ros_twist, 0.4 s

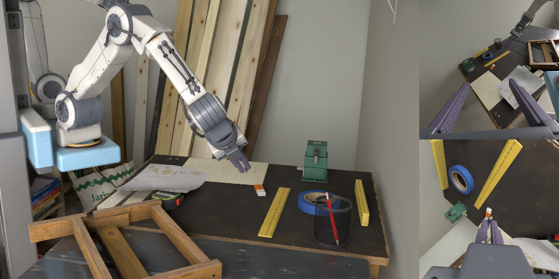R 577 -556 139, 62 33 -71, -78 36 -51, 6. L 583 -15 409, 26 -81 -53, -97 -21 -14, 80. Camera -56 -1463 539, 49 83 -29, 86 -51 0

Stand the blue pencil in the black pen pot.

right_twist: {linear: {x: 0.049, y: -0.092, z: 0.089}, angular: {x: -0.66, y: -0.17, z: 0.21}}
right_gripper: {position: 0.000}
left_twist: {linear: {x: 0.000, y: 0.000, z: 0.000}, angular: {x: 0.00, y: 0.00, z: 0.00}}
left_gripper: {position: 0.080}
